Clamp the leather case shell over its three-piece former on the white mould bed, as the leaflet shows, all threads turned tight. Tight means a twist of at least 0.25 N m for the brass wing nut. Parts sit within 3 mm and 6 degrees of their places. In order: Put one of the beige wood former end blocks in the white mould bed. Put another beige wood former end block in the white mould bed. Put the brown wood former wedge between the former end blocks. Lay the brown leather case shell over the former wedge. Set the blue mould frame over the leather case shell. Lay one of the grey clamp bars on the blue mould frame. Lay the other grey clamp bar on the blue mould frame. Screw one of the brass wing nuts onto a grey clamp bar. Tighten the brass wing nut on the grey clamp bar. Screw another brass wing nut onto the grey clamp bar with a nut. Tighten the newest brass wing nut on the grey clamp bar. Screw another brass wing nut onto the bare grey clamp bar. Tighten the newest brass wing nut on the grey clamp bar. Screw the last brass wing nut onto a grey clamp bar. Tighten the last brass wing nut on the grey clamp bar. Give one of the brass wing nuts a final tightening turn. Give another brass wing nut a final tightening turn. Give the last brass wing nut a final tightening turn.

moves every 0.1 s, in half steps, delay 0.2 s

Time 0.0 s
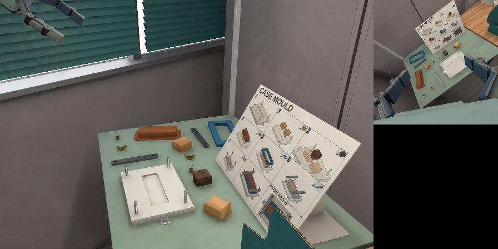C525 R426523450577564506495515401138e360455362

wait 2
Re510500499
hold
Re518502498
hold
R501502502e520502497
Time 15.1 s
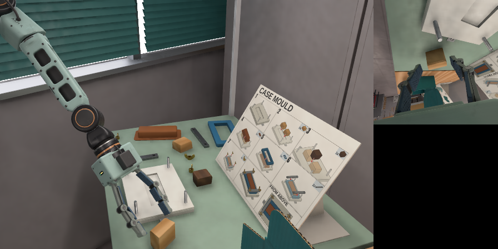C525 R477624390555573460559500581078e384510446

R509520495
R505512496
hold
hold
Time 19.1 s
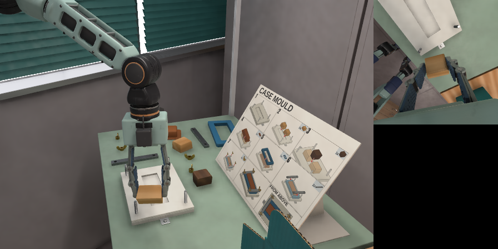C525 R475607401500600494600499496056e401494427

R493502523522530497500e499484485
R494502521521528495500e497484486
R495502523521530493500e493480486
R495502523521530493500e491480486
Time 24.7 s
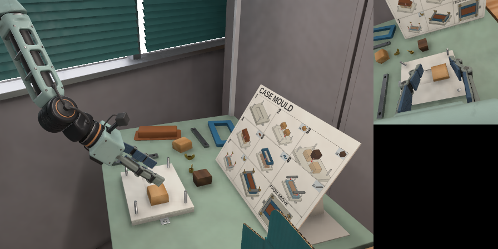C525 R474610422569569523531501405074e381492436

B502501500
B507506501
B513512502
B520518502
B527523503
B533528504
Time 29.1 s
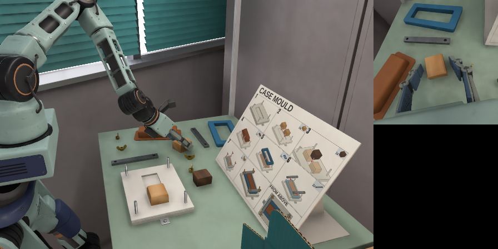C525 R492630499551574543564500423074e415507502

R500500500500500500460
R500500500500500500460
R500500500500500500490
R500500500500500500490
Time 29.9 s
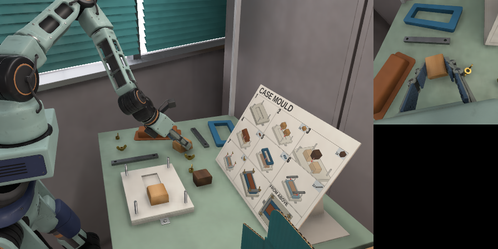C525 R492630499551574543564500423049e415507502

R498448494500522500500
R496454493499532498500
R494458487499536498500
R490462478500538500500
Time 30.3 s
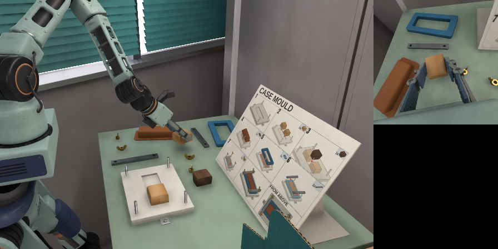C525 R492618499556574538556500417049e406493496

R488464472500538500500
R485470469500538500500
R483478463500538500500
R483484462500538500500
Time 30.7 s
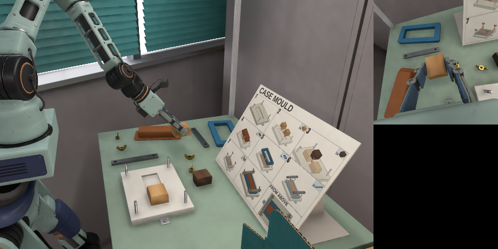C525 R490611494563574523534500406049e396487492

R480490460500536500500
R479494458498538501500
R481498456497538499500
R481500458499538498500
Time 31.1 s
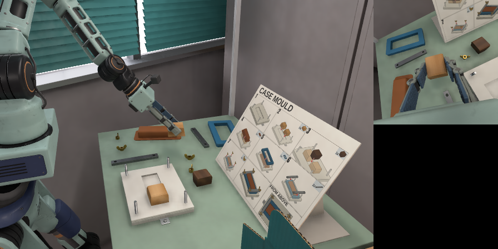C525 R486607486567574505506501400049e385486491

R479500458500538500500
R479500458500536500500
R479502457498538501500
R479502457498538501500
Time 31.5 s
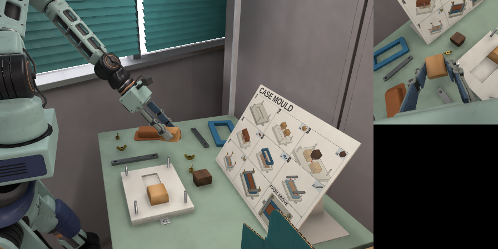C525 R481607477566574485478501403049e376490493

R479504457500538500500
R481504456500538500500
R481504458500536500500
R481506458500538500500e502526518
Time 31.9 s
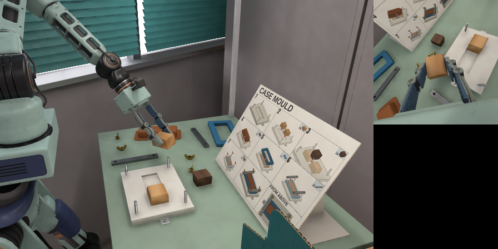C525 R477607467559574467451501413049e371495496

R479510458500538500500e508528518
R481514458499538503500e520528521
R484518459499538503500
R486522465500536500500
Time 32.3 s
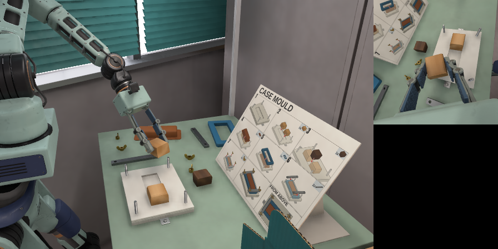C525 R472609457546574450426501433049e373502500

R488528466500536500500
R492530471500534500500
R497532480500532500500
R497532486500524500500
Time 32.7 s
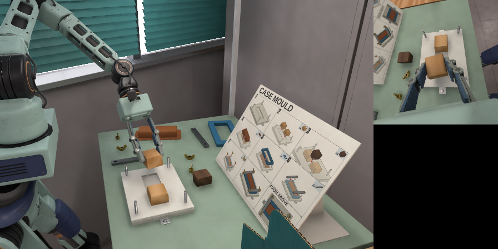C525 R469614449530574439410500456049e381509505

R501534489503512501500
R501528491503504501500
hold
R500502500
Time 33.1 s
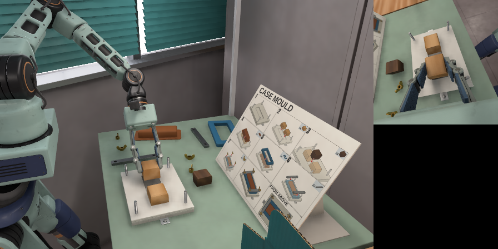C525 R469621446521574436405500469049e388514508

hold
hold
R501506502e493514504
R501512504497500499500e492518507
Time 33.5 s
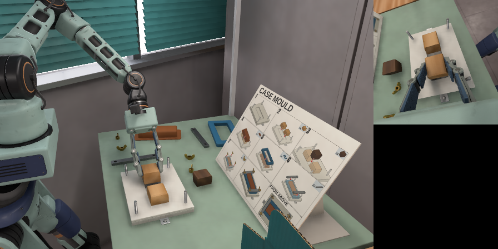C525 R469623446521574436405500470049e389514508

R501512502e498512505
R501510502500498500500e505510502
R500508500
R500508500
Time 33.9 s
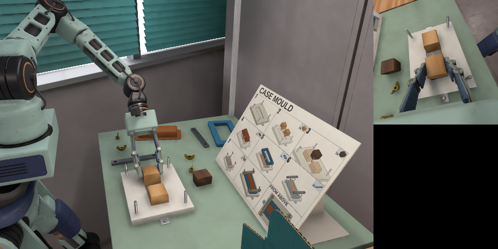C525 R469625446521573435405500469049e388517509

R500508500
hold
R499502503
hold
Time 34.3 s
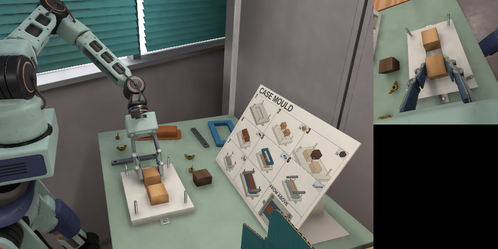C525 R469626446521573436405500469049e389518509

hold
hold
R500502500501500502525
hold
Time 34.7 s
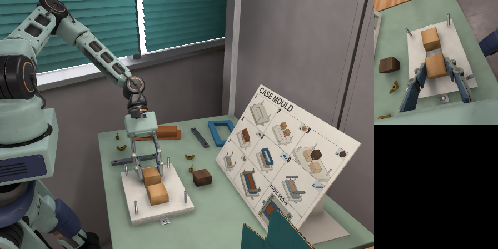C525 R469626446522573436405501469049e389519509

hold
hold
hold
hold
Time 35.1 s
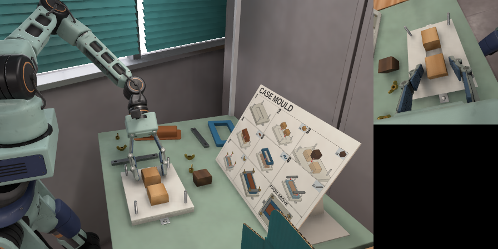C525 R469627446521574436405500469074e389519509

R500496500
R501474502
R507452502
R529442505503500501500
R556446508504500501500e530466488
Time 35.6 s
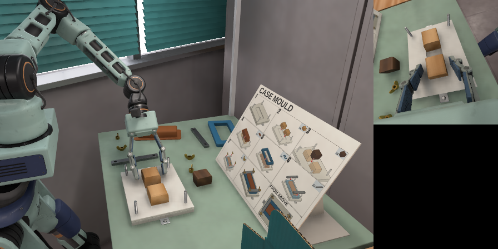C525 R469623447521574436405500469074e388514508

R579462513507498502500e554482492
R592482515507498502500
R598498515507498502500
R596508516507496502500
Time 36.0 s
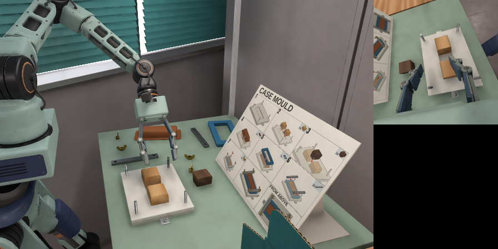C525 R482613449521577439405500468074e399509506

R584512511507496502500e571514491
R570516508506496500500
R549522502
R529526498
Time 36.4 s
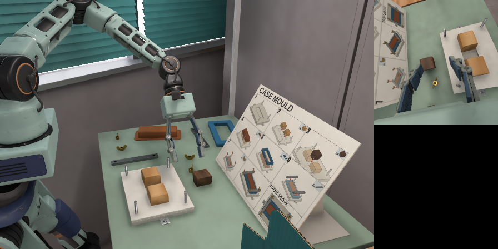C525 R500614452520580443406499467074e413511504

R512518498
R504506499
hold
hold
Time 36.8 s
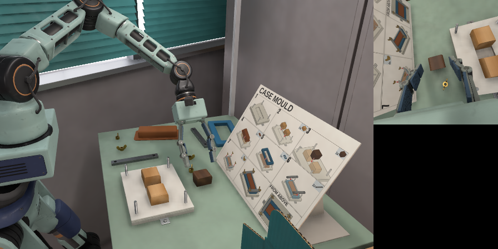C525 R507619452520580444406500466074e420515503

R501514496
R503530490
R504536488
R502534489503500501500
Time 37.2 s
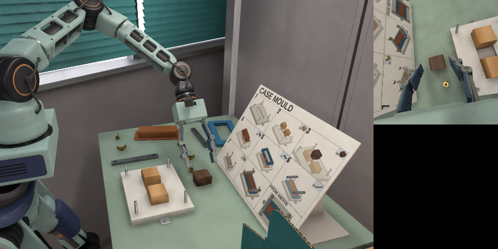C525 R507621451521580444406500465074e421516503

R501526491
R502520493
hold
R501502497
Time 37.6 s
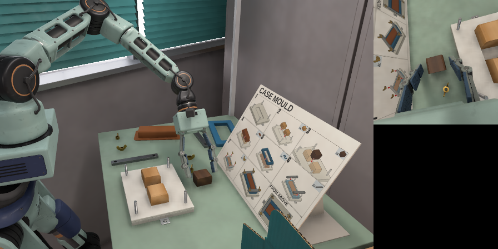C525 R508627449520581445406500466074e424518503

R500500500
hold
hold
hold
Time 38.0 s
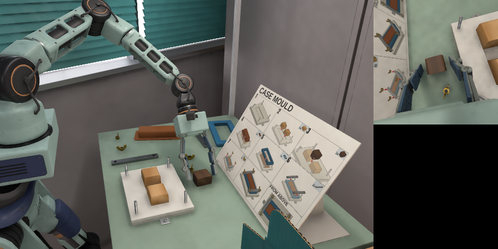C525 R508629448520581445406500466074e425519503

R500500500500500500460
R500500500500500500460
R500500500500500500460
R500500500500500500460
R500500500500500500460
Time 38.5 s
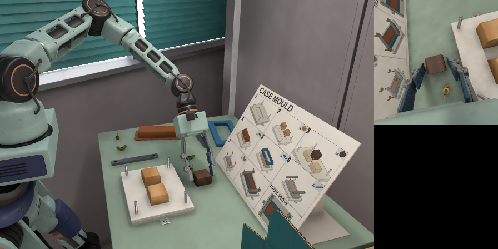C525 R508629448520581445406500466056e425519503

R500500500500500500490
R500500500500500500490
R500500500500500500490
R500486500
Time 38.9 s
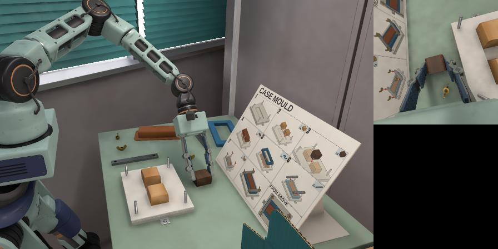C525 R508629448520581445406500466048e425519503

R497460499e485478499
R484442495e472462497
R460436488500502500500e456450496
R437444482498504501500
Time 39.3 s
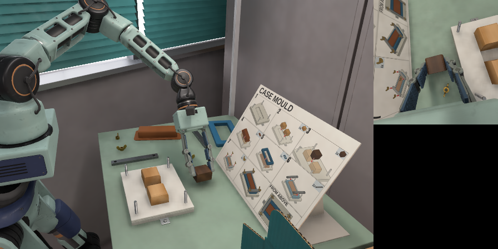C525 R507621448520581446406500465048e422514502

R418462475498504501500
R410480472498504501500
R406490471498504501500e434472499
R410500472498504501500e441480499
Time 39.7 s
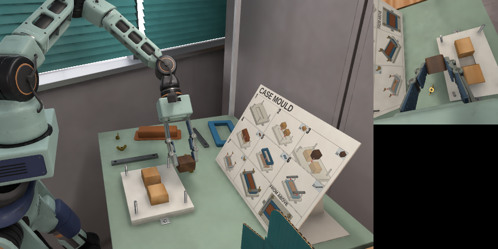C525 R491612443520581445406501467048e409503501

R423508473498504501500e455488498
R444518477e477496500
R470526481e501508504
R489524487
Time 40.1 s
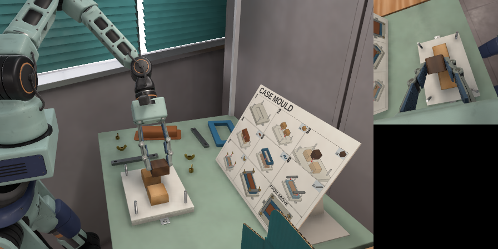C525 R474614437519581444405501469048e399499501

R498512494
hold
hold
hold
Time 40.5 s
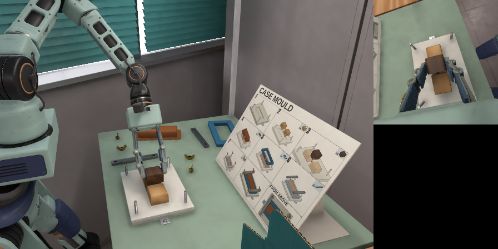C525 R473617435518581444405500469048e400501501

R499508503498502501500
R499518503496502501500
R499524503
R500522500
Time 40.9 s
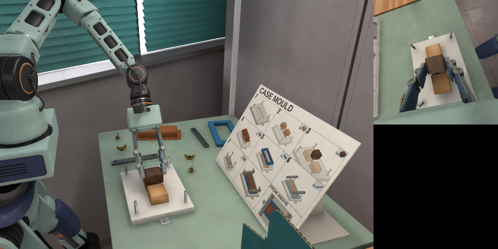C525 R472619436517580443405499470048e401503503

R499518498
R500516500
R501514502
R501510502
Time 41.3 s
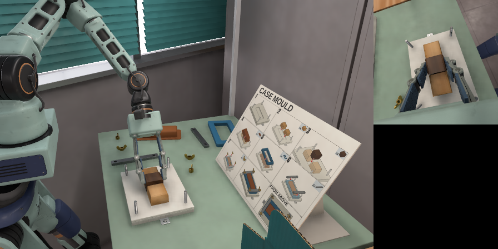C525 R472623436517580442405499470048e403506504

R500508500
R500508500
R500508500
hold
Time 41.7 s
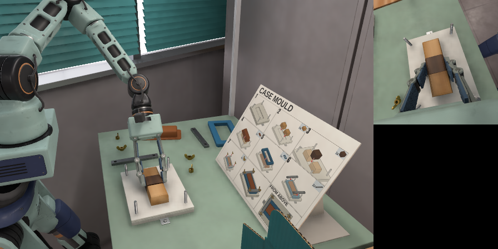C525 R472625436517580442405499470048e404507504

R500504500
hold
hold
R500504500500500500533
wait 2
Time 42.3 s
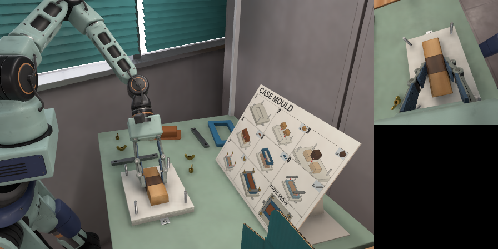C525 R472625436518580443404500470048e404507504

hold
hold
R500500500
R500486500
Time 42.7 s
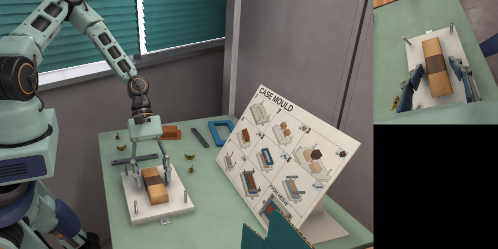C525 R472626436518580443404500470080e404508504

R499462503
R497444516500492500500e452468489
R496442537498480501500
R493456560498472501500
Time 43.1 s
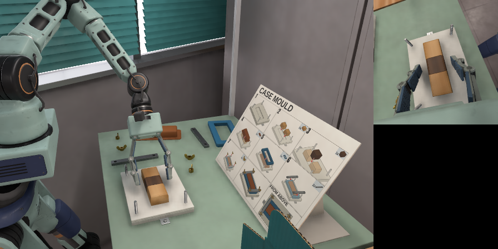C525 R472622436518580443405500470082e402505503

R491472577500468500500
R489488584500466500500
R491496590499464498500e430500492
R491502590499464498500e439506494
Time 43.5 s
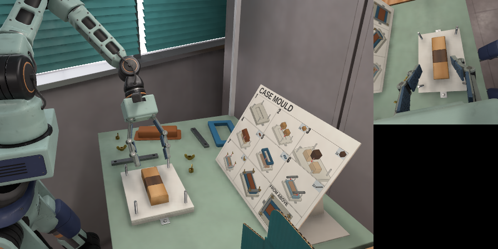C525 R471612450530580448413500450082e383497499

R489504591500464500500e448502490
R488504589501464502500e454500488
R490504588500464500500e463500490
R490504588500464500500e469500490
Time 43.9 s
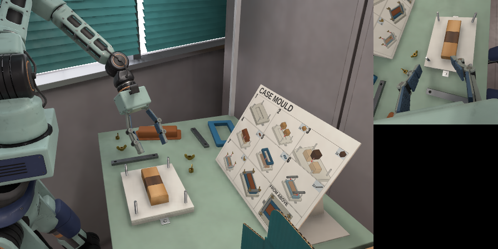C525 R469612467542580456428500431082e373498498

R490504588500466500500
R490504588502466499500
R489504592503464501500
R490504588501464502500
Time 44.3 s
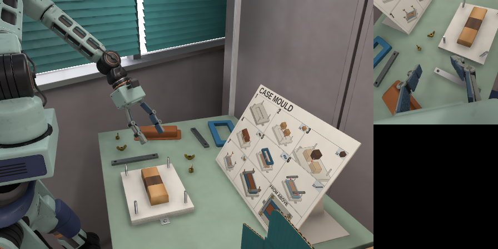C525 R466613486552580468448499414082e366499496

R489504591500464500500
R489504591502464499500e489504498
R489506586502464499500
R493508578502468499500
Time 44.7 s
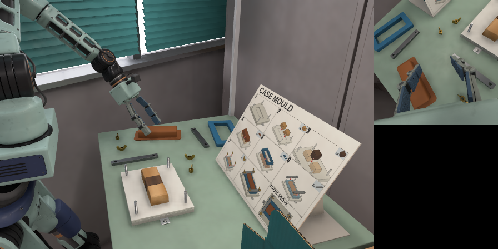C525 R464614506558580483473499404082e363498495

R495512572502472499500
R499518553500478500500
R503524535
R506522519503496501500
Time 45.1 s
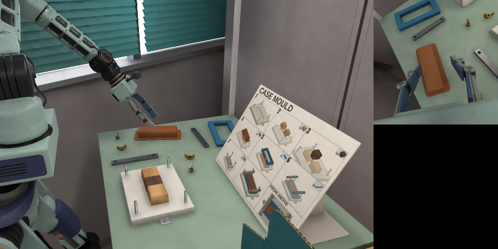C525 R462616525560580499499500400082e364500496

hold
hold
R499500498500500500500
hold
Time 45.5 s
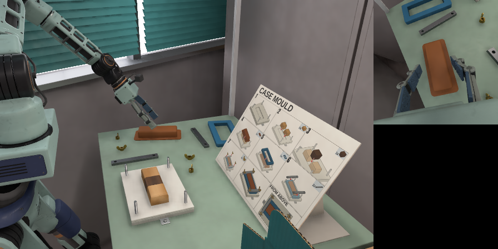C525 R463620529560580502502500400082e366502498

R504508499
R508522499
R513532500
R513536500
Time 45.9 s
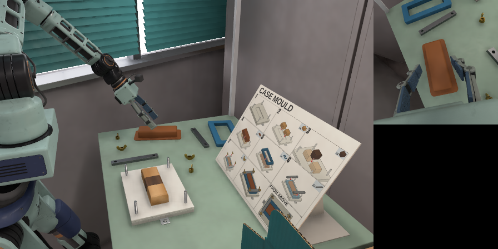C525 R464621528560580501502500400082e367503499

R510532499
R508526497499498498500
R504516501
R502506499500500500500
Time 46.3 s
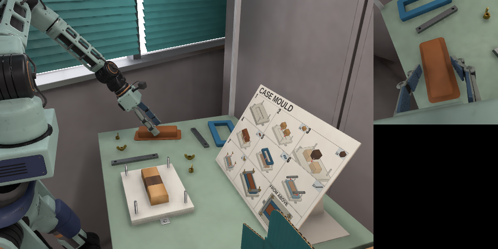C525 R466628528560580501502500400082e369508502

R502500499
hold
R500500500
R500500500500500500460
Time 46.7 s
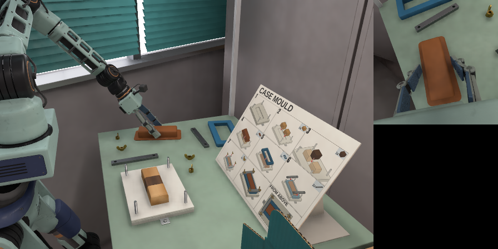C525 R467630528560580501503500400082e369509503

R500500500500500500460
R500500500500500500460
R500500500500500500460
R500500500500500500460
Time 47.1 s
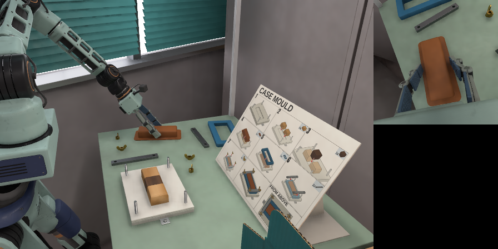C525 R467630528560580501503500400069e370509503

R500500500500500500490
R500500500500500500490
R500500500500500500490
R500486500
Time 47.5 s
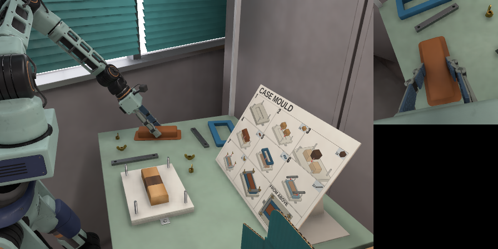C525 R467630528560580501503500400056e370509503

R502460499
R507444496500492500500
R514446493500480500500
R525454487500472500500
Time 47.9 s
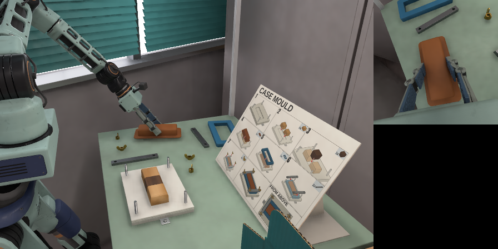C525 R467626528560580502503500400056e369506501

R532462483500468500500
R540468480500464500500
R543476477500466500500
R539482478500468500500
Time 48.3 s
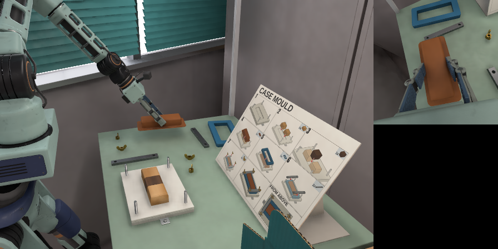C525 R472616526559580513522500402056e378492495

R536484481500470500500e583460465
R534486482500478500500e571470467
R534490482500490500500e553482476
R525494485
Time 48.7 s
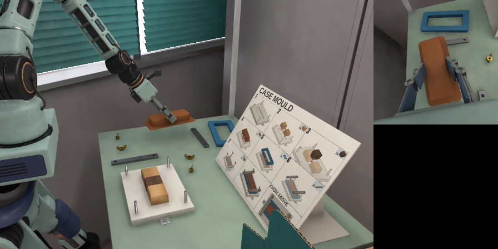C525 R480611521554580527545499411056e395482488

R511496494
hold
hold
hold
